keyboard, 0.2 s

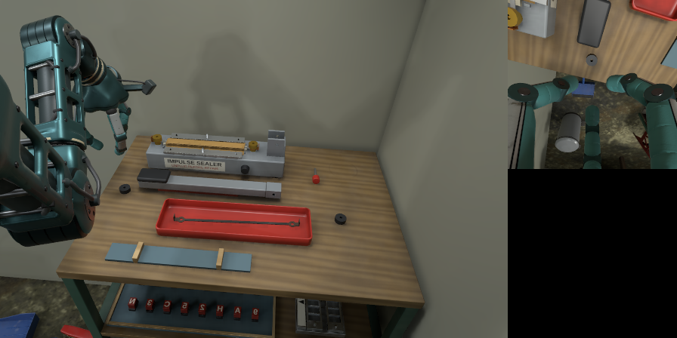R -280 432 608, 0 100 0, -32 0 -95, 39, tips 0 -28 153, 24 14 153, -24 14 152. Base. Camera 574, 2 63 78, 100 -4 0

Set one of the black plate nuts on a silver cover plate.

> f5
